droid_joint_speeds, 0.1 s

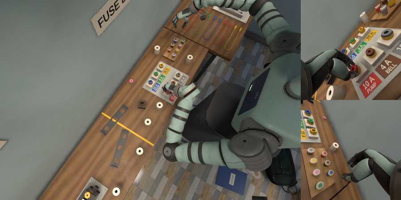R joints 51 70 -37 96 97 -70 24, 561 -301 150, 0 0 -100, 88 48 0, 31, tips 13 17 105, 18 61 105, 3 61 106. L joints 44 35 -54 125 55 -117 107, 420 68 49, 3 -1 -100, -99 10 -3, 16, tips 13 -25 104, 18 -54 105, 3 -53 105. Torso joints 250. Base. Camera 370 397 860, 14 -27 -95, -86 -51 2

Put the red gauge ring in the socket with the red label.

[0.00, 0.00, 0.00, 0.00, 0.00, 0.00, 0.00, 0.61, 0.000, 0.000, 0.000, 0.000, 0.000, 0.000, 0.000, 0.000, 0.000, 0.00, 0.00, 0.00, 0.00, 0.00, 0.00, 0.00, 0.82, -0.001, 0.042, 0.000, 0.001, -0.030, 0.000, 0.000, -0.020, 0.001, 0.000, 0.000, 0.000, 0.00]
